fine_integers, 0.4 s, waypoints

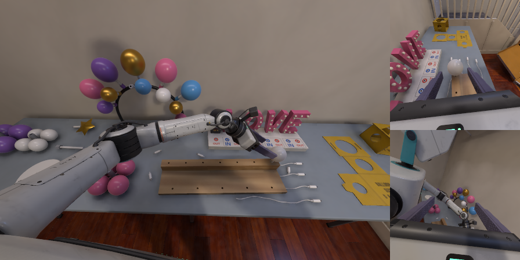R 241 -209 510, 40 92 -7, 90 -37 25, 128. L 520 -229 169, 11 -81 -57, -97 -21 11, 78. Base. Head 9 45. Camera 150 13 598, 70 11 -71, 16 -99 0
24074,-20917,51042,-14780,-12593,-16255,12800,52005,-22869,16854,18459,-14092,8507,7785,0,0,0,1567,7871

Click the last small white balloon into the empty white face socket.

24071,-20954,51056,-14775,-12594,-16257,12800,52790,-29735,12027,18471,-14093,8507,7785,15,1,-3,1564,7869
